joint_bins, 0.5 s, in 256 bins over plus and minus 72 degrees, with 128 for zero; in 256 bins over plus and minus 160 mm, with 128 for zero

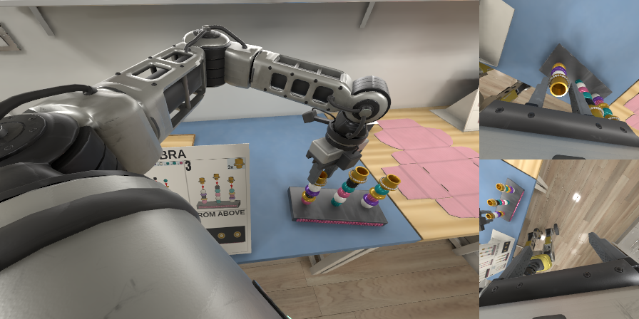R joints -9 137 38 86 -41 110 -155, 346 -312 523, 0 0 -100, 0 -100 0, 110. L joints 91 30 -96 101 -90 84 138, 432 91 162, 0 0 -100, 92 -38 0, 40. Torso joints 463. Base. Head 44 48. Camera 97 55 515, 48 47 -74, 70 -72 0

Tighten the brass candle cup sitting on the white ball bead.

128 128 128 129 128 128 128 255 128 128 127 128 128 127 150 94 129 128 128 128 128 128
